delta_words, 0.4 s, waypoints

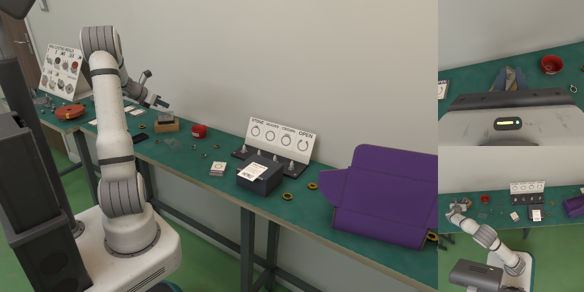R -258 509 1273, 58 60 55, 69 0 -72, 20. Base. Camera 1442, -2 50 87, 100 3 0

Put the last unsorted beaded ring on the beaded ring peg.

R right 119 down 3 near 95 tipnear 1 cw 14 tipleft 1 close 3 B500500500
